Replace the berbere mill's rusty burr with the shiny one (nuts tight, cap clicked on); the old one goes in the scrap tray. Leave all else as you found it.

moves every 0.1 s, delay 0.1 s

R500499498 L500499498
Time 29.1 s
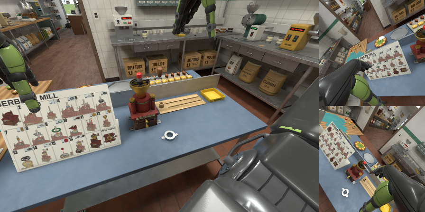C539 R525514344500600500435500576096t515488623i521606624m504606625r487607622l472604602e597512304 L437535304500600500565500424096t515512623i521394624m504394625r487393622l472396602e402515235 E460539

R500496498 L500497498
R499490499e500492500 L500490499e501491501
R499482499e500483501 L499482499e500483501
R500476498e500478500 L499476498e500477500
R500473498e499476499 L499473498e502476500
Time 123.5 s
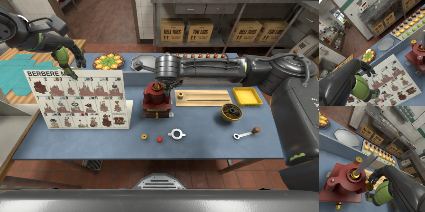C555 R514605346500600500534500594029t514524625i524569625m506569625r490540566l478539560e582553311 L435568336500600500500500400043t515482625i524425626m506425625r491460566l479461560e376535264 E500554

R482499509
R498500509e497498501
R522499506e519496495
R532499492
R527499479t497505499
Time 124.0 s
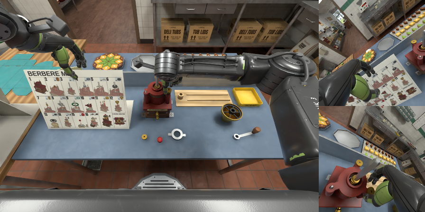C555 R516605349500600500534500594036t517517625i524569625m506569625r490540566l478539560e582552311 L435568336500600500500500400043t515482625i524425626m506425625r491460566l479461560e377535264 E500554

R502499480t499508499
R477499489t500502499
R469499506
R475500518t500499500i500495499
R500499517e497495501
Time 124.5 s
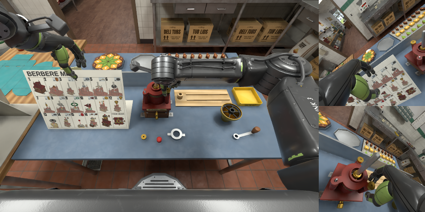C555 R511605346500600500534500594030t515525624i524570625m506571626r490540566l478539560e579553311 L435568336500600500500500400043t515482625i524425626m506425625r491460566l479461560e376535264 E500554

R525498508i500499500
R533498492
R526499479
R501500481t498506499
R477500490t500502500
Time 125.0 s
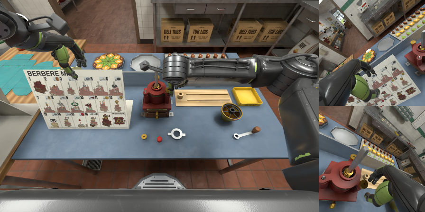C555 R519605345500600500534500594030t515524624i524569625m506569625r490540566l478539560e586552309 L435567336500600500500500400043t515482625i524425626m506425625r491460566l479461560e376535264 E500554

R469499506
R475499518
R500499517e497496501
R525499508
R533498492
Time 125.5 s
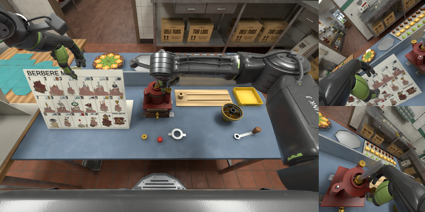C555 R513605350500600500534500594030t516524625i524569625m506569625r490540566l478539560e579552312 L435567336501600500501500400043t515482625i524425626m506425625r491460566l479461560e377535264 E500554

R527499480
R501500481t498506499
R477500489t499502500
R473499505t500501500
R482499514t500499500
